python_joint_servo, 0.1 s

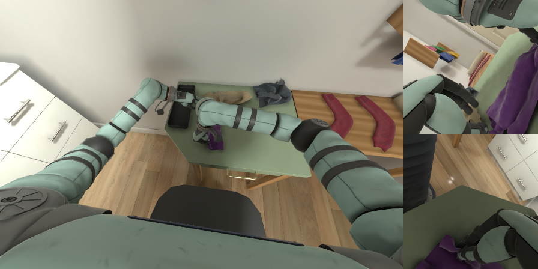R joints 67 19 -70 93 94 -98 12, 387 31 790, 9 -45 -89, -17 87 -46, 0, tips 13 33 106, 19 43 106, 4 40 106. L joints 39 33 -23 81 119 -73 -57, 535 95 840, 20 -46 -87, 0 88 -47, 24, tips 13 -21 104, 18 -58 105, 3 -57 105. Torso joints 227. Base. Camera 138 11 1332, 46 8 -88, 13 -99 -2
right.servo_j([1.178, 0.338, -1.220, 1.619, 1.639, -1.708, 0.201])
right.gripper.move(0.000)
right.move_thumb(0.013, 0.033, 0.106)
right.move_index(0.019, 0.043, 0.106)
right.move_middle(0.004, 0.040, 0.106)
left.servo_j([0.686, 0.575, -0.409, 1.413, 2.076, -1.273, -0.995])
left.gripper.move(0.024)
left.move_thumb(0.013, -0.021, 0.104)
left.move_index(0.018, -0.058, 0.105)
left.move_middle(0.003, -0.057, 0.105)
torso.move(0.227)
base.move(0.000, 0.000, 0.000)

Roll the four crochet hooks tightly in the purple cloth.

right.servo_j([1.166, 0.358, -1.196, 1.646, 1.641, -1.685, 0.182])
right.move_thumb(0.014, 0.050, 0.100)
right.move_index(0.017, 0.032, 0.101)
right.move_middle(0.004, 0.034, 0.103)
left.move_thumb(0.013, -0.022, 0.104)
left.move_index(0.017, -0.058, 0.105)
